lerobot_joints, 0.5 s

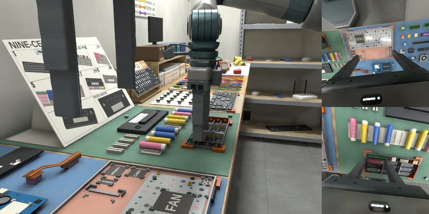R joints 106 -1 -111 105 -79 66 103, 467 110 34, 0 0 -100, -4 -100 0, 72. L joints -26 123 24 100 118 -80 22, 530 496 214, 0 0 -100, 0 100 0, 128. Torso joints 601. Base. Camera 376 781 277, 27 -93 -26, -96 -28 -1
{"right_j1.pos": 106.3, "right_j2.pos": -0.5, "right_j3.pos": -110.5, "right_j4.pos": 104.7, "right_j5.pos": -78.7, "right_j6.pos": 66.4, "right_j7.pos": 102.6, "right_grip.pos": 56, "left_j1.pos": -26.2, "left_j2.pos": 123.0, "left_j3.pos": 24.3, "left_j4.pos": 100.0, "left_j5.pos": 118.1, "left_j6.pos": -79.7, "left_j7.pos": 21.9, "left_grip.pos": 100, "t1.pos": 601.0, "forward.pos": 0.0, "left.pos": 0.0, "turn_left.pos": 0.0}

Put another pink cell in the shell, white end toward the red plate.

{"right_j1.pos": 104.7, "right_j2.pos": -0.7, "right_j3.pos": -104.4, "right_j4.pos": 99.1, "right_j5.pos": -77.4, "right_j6.pos": 73.7, "right_j7.pos": 76.9, "right_grip.pos": 62, "left_j1.pos": -26.3, "left_j2.pos": 123.0, "left_j3.pos": 24.3, "left_j4.pos": 100.0, "left_j5.pos": 118.1, "left_j6.pos": -79.7, "left_j7.pos": 21.9, "left_grip.pos": 100, "t1.pos": 601.5, "forward.pos": -0.1, "left.pos": -0.1, "turn_left.pos": 0.0}
